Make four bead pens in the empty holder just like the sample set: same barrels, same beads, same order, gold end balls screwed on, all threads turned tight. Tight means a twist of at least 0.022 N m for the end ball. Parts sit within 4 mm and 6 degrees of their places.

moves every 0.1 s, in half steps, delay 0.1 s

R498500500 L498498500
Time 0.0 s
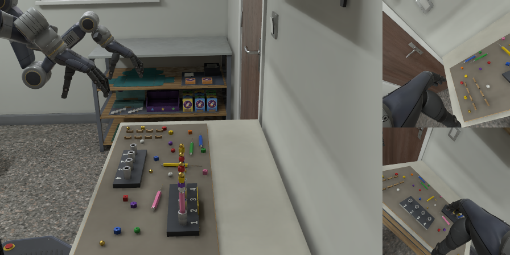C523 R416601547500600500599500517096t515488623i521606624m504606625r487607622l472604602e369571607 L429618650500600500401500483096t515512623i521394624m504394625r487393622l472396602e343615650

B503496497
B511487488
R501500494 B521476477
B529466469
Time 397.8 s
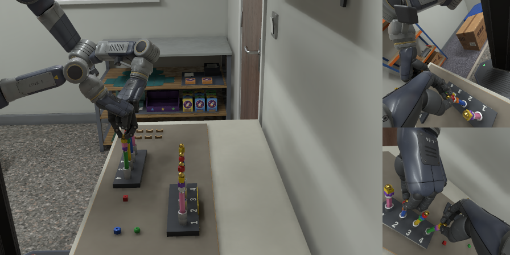C523 R441635548500600501599500485004t516537624i523555624m506558626r490541557l479541552e341603534 L440635577500600500561500579004t516464624i524444625m506446624r490459557l478459552e399592639

R496502501498590502500 L498500500500590500500r500499499l500499499
R498500502498564500500t499513496r500502499l500501499 L498498500500562500500
R498500502498526500500 L498498500500526500500t498490497i498506498m500501500r500499499
Rt499512496i500498499 Lt497492497i498505498r500499499
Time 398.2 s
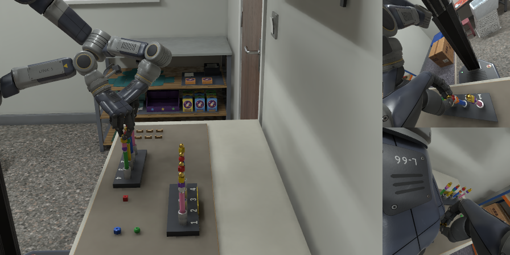C523 R441634548500600500582500442004t516537624i523555624m506558626r490543556l478542551e342598549 L441635577500600500590500543004t516464624i524444625m506446625r490458556l478458551e410584634

Rt498508497i500499500m500492496 L496498499500500500500
hold
L498500500
Rt498507498i500499500m499494497 Lt499493498i499504499m500501500
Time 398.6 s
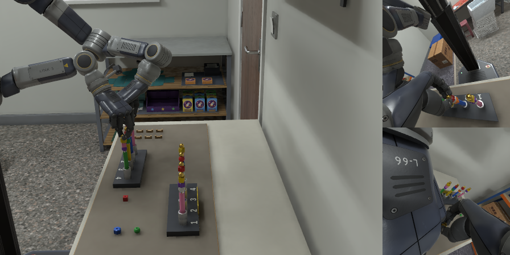C523 R441635548500600500582500442005t516536624i523555625m507558626r490544556l478542551e342598549 L440635577500600500590500543005t515464624i523444625m506445625r490457556l478458551e410584634

R498500500500496500500t500503499i500500499m500498499 L498500500500496500500t500497500i500501500
R498500500500492500500t500499500i500501500m500501500 L498500500500492500500t500501500i500499500m500499500
R498500500500478500500t500498500i500503500m500502500 L498500500500478500500t500502500i500498500m500498500
R498500500500462500500t500497500i500504500m500503500 L498500500502462500500t500503500i500497500m500496500
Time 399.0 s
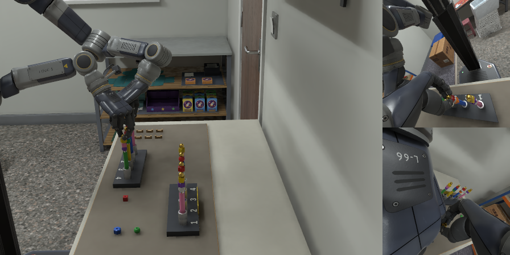C523 R441635549499600500586500450008t516535624i523556625m506559626r490544556l478542551e342599546 L441635577500600500586500551008t515466624i524443625m506444625r490457556l478458551e408586635

R496500499500440500500t500496500i500505500m500504500 L498500500502440500500t500504500i500496500m500495500
R496500499502420500500t500496500i500505501m500504500r500499502l500500502 L496498499500420498500
R498496498502412500500i500504501r500498506l501498505 L496498497500412498500t500501500i500496500m500496500r500501502l500500502
R498496498502410500500t499499500m500501500r500498504l501497506 L498498498500412500500m500497500r500502506l501502505
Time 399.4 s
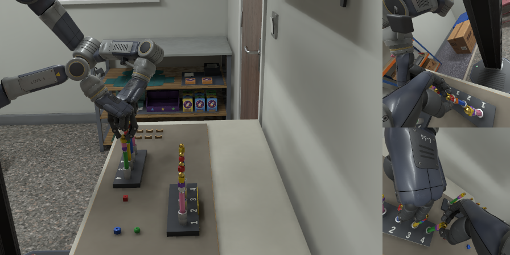C523 R440635548499600500600501503017t516531624i523562625m506564626r490542558l478542553e341604530 L440635577500600501546499589016t515470624i524439625m506439625r490458556l478458551e394595639

R500498500502410498500r500498506l500499503 L498498500500412500500r500501505l500502503e409544497
R500498500502410498500i500501500r500499505l500500502 L498498500500410500500r500501507l501502505
R498498500500410500500r500499505l500500502 L498500500500410500500t500501500l500500503
R496500497500410500500r500500502 L498500500500410498500r500501504
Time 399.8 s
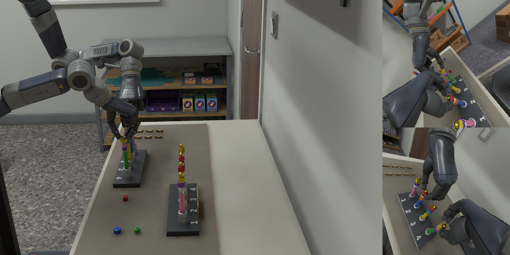C523 R441634549500600499575500566018t515531624i523563625m506564626r490540565l478540557e351607518 L440635577499600500479500598017t515469624i524437626m506437625r490459564l479460557e373604635

R496502497502410500500r500500501 L498498498500412498500r500500502l500500502
R496500497502410502500l500500501e595484404 L498498498500412500500
R496502497500410502500 L498500500502412500500r500500501
R497504495500410502500 L496502499502412500500
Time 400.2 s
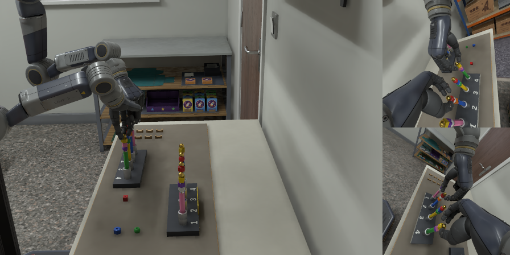C523 R441634549501600500516500599018t515531624i523563625m506564626r490540566l478540558e370604499 L441635577499600500422500562018t515470624i524437626m506437625r490460566l478460559e355607624

R498502500500412502500 L496502499502412500500l500501501
R498500500500414502500l501499501 L496500499502414500500
R498500500500416502500 L496500499502416500500
R498500500500418500500 L498502500502416500500l501500500
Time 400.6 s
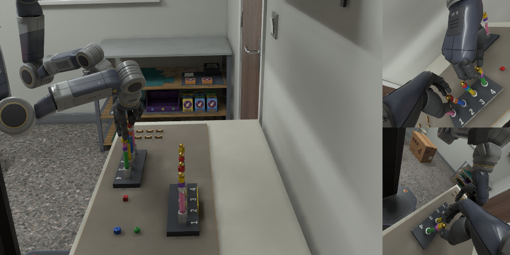C523 R441635548500600500451500587018t515531624i523563625m506564626r490540566l479539559e392594491 L440635576499600500400499501018t515470624i524437626m506437625r490460566l478461560e357607626

R498498500502442500500 L500500500500440498500
R498498500500476500500 L500498502500476498500
R496498499500496500500
L496500499502500500500
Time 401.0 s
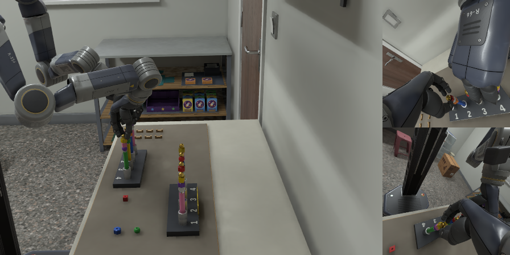C523 R441634548500600500430500572018t515531624i523563625m506564626r490540566l479539560e399590492 L441635577500600500403500474018t515470624i524437626m506437625r490460566l479461559e365606628

R496500501
L498500500
hold
hold
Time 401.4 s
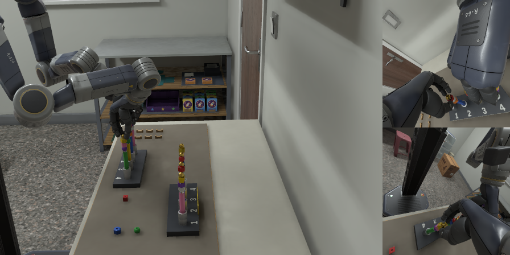C523 R441635548500600500430500572018t515531624i523563625m506564626r490540566l479539560e398590492 L441635576500600500403500474018t515470624i524437626m506437625r490460566l479461559e366606628

R496498497t500505500i500495500m500494499 L498498502t500495500i500505500m500504500
R494498497e503496493
R496500497t500505500i500495500m500494500 L498500502i500506500m500504500
R498500500500502500500t500505500i500495500m500495500 L498500502500504500500t500496500i500506500m500505500
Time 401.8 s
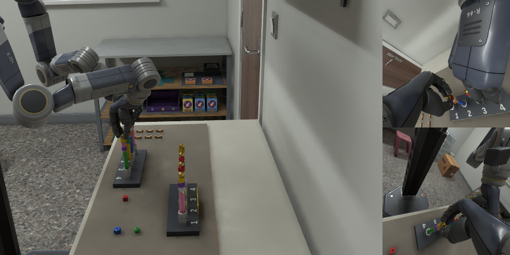C523 R440635548500600500430500572009t515535625i523559625m506559625r490540566l479539560e398590491 L440635576500600500403500475010t515466624i524442626m506440625r490460566l479461559e366606628

R500500502500514500500t500500499i500495500m500501500 L498500502500514500500t500496500i500506500
R499500504500530500500i500494500m500501500 L498500500500530500500t500501500m501500500
R497500504500554500500t500506498i500498499m500497499 L498500500500554500500t500494498i499502499m500501499r500500499
R498498502500574500500t501511497i499498498m500494498r500500497l500500498 L498500500500574500500t501488496i499504498m500504498r500500497l500500498
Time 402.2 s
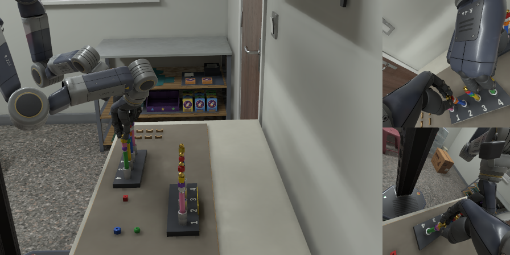C523 R441635548500600500450500586008t515534624i524554626m507558626r490540566l479539560e392594491 L440635576499600501400499499008t515466625i524446626m507442625r490460566l479461559e358607626

R498498500498584500500t502510498i499500499 L498498502498582500500t502484494i498504497m499506497
R498500500498586500500t502510498i499498499r500500497l501500497 L498498502498586500500t502486495i499505497m499507497r500500497l501500497
R500500502500588498500t502511497i499496498m499494497r500500497l501501497 L500500502500590498500t501486496i499506498m499508497r500500497
R500500502500590500500t501512496i499495498m499493497r500500497 L500500502500592498500r500500497l501499497
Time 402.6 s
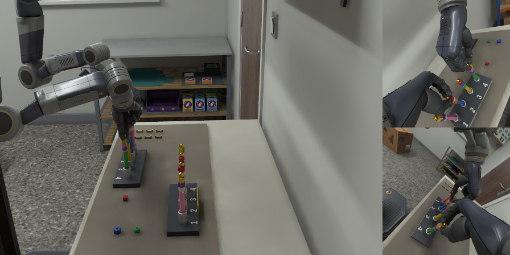C523 R441635548500600500513500599006t515537624i523556625m507558626r490540562l479539556e371604498 L440635576500600501420499560004t517463624i524446625m506442625r490460562l479461557e354607624

R498500502500590500500t501513496i499494498m499492497r500500497l500500498 L498498502498592500500t499487496r500500497
R498498502498592500500t501514495m499492496r500500497l500500498 L498500502498592500500r500500497l500500498
R498498502498592500500l500500498 L498500502500594500500m500508496l500500498
R498500502498590500500r500501497l500501498 L498500502500594502500i498504498r500499497l500500498
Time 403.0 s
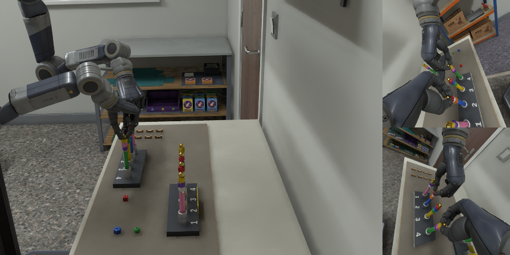C523 R441635548500600501575500567004t515537624i524556625m506557625r490540559l479540554e351607518 L441635576501600500477500597003t516463624i524447625m505442625r491460559l479460554e371605633

R498500502498590500500l500501498e440486568 L498500500500592502500
R498500500498592500500 L498500500502592500500
R498500500498592500500e475486548 L496500499502594500500t498487495r499499499l500499499
R496502501498590500500i498493497m500493497r499501499l500501499 L498500500500594502500
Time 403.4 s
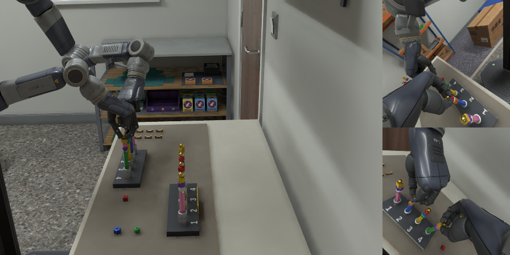C523 R441635548500600501600500502004t515537624i524556625m505557625r490541557l478541552e341604531 L440635577500600500547500589003t516463624i523446625m506442625r490459557l479460552e393596639

R496502501498590502500e503482572 L498500500500592500500
R498502502498590500500 L498500500500590500500m500507497r500499499l500499499
R498500502498564500500r500502499 L498498500500562500500
R498498502498526500500 L498498500500526500500
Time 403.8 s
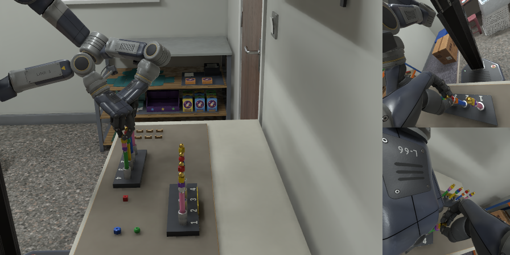C523 R441635548500600500583500444004t515537624i523556625m506557625r490542556l478542551e342598548 L441635577500600500589500545004t516463624i523447625m506442625r490458556l478459551e408586633

Rt501512496i499494498
Rt501509497i499496498m500495498
Lm500508496r500499500
hold
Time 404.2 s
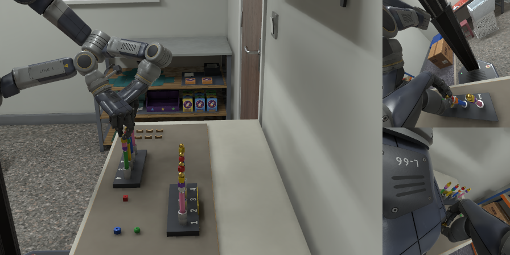C523 R441635548500600500582500443005t515537624i523556625m506557625r490543555l478542551e342598548 L440635576500600500590500543004t516463624i523447625m506442625r490458556l478458551e409585633

Rt500507498i499496499m500496499 Lt498491497i500503499m500507497
R498500500500496500500t500502500i500499500m500499500 L498500500500496500500t499497499i500501500m500502499
R496500499500492500500t500499500i500501500m500501500 L498498500500490500500t500501500i500499500m500499500r500501500
R496500499500478500500t500498500i500502500m500502500 L498498500500476500500t500502500i500498500m500498500
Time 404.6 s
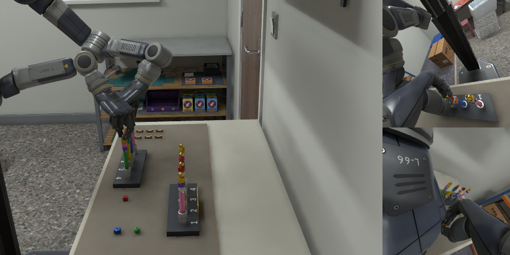C523 R441635548500600500584500445007t515536625i523557625m506558626r490543555l478542551e342599547 L440635577500600500589500546005t515464624i524446625m506441625r490457556l478458551e408586633

R498500500502460500500t500497500i500503500m500503500 L498500500500460498500t500503500i500496500m500497500
R496500499502436500500t500496500i500504500m500505500 L498500500500438498500t500504500i500495500m500496500
R496500499500418500500 L498498500500420500500t500504500i500493500m500496500r500501504l500501504e434540528
R498496498500412500500t500497500i500503500r500499502l500499501 L496498497500412500500m500498500l500501503
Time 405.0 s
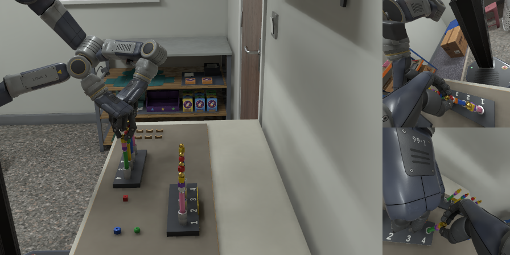C523 R440635549500600500599500488015t515532624i523561625m506562625r490543555l478542551e341603532 L441635577500600500560500580014t515468624i524441625m506437625r490458557l478459551e398593638

R498496498502412500500i500502500r500498506l501498505 L498498498500410500500m501500500r500501507l501502506
R500498500502410500500m501500500r500498505l500499504 L498500500500410500500i500498500l500501503
R500498500500410500500r500498507l500499503 L498500500500410500500r500501504l500500503
R498500498500410500500i500501500l501498503 L498498500500412500500r500500502l500500502
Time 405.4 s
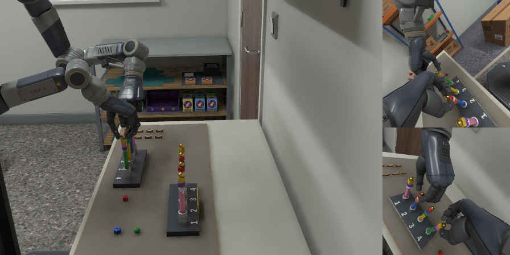C523 R441635549500600499585501553018t515531624i523563625m506563625r490541561l478540555e348606521 L440635577500600500494500600017t515469624i524437625m507437625r490460564l478460557e377603636

R496500497502410500500r500499504l501498503 L498498500500412500500r500500502
R496500499502410500500r500500502e586496410 L498500500502410500500
R496502499502410502500 L498500500502410500500l500500501
R497504495500410502500r500500501l500501501 L498500498502412498500
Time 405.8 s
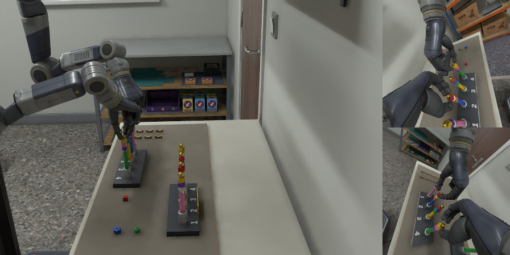C523 R441634549501600500532500595018t515531624i523563625m507563625r490540565l479538558e366605502 L441635577499600500432500573017t515469624i524437625m507437625r490460565l478461558e358607626

R496502497500410502500 L496500499502412498500r500500501
R496502499500412502500l500501501 L496500499500414500500
R496500499500414502500l500500501 L496500497500416500500
R498500500500416502500 L498502500502416500500l501501501
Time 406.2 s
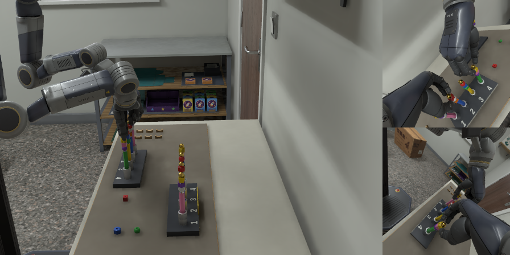C523 R441635548500600500465501594018t515531624i523563625m507563625r490540566l479539559e387597491 L440635576499600499401499516017t515469624i524437625m507437625r490460566l478460559e353607624

R498500500500418500500 L498500502502416500500
R498500500502444500500 L500500502502442498500
hold
L496500499
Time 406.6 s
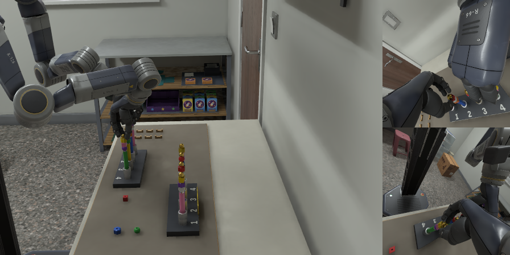C523 R441635548500600501430499572018t515531624i523563625m507563625r490540566l478539559e399590492 L441635577500600500403500474017t515469624i524437625m507437625r490460566l479461560e365607627

R496498499498500500500 L494498499500500500500
hold
Rt500503500i500498500m500497500 Lt500498500i500501500m500503500
R498500502t500505500i500496500m500495500 L502500498t500496500i500503500m500505500e517498507
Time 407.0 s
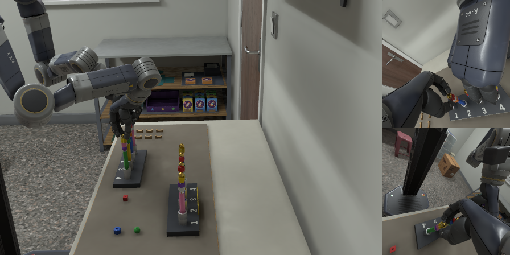C523 R441635548500600500430500571017t515531625i523563625m507563625r490540566l478539559e399590492 L440635576500600500403500474017t515469624i524437625m507437625r490460566l479461560e365607627

Rt500505500m500495500 L501500494t500496500m500505500
R496500501t500505500i500496500m500494500 Lt500496500i500503501m500505500
R496500501500502500500t500505500i500496500m500494500 L498498500500502500500t500496500i500503500m500505500
R498500500500512500500t500500499i500496500m500499499 L497498504500512500500t499500500i500504500m500501500
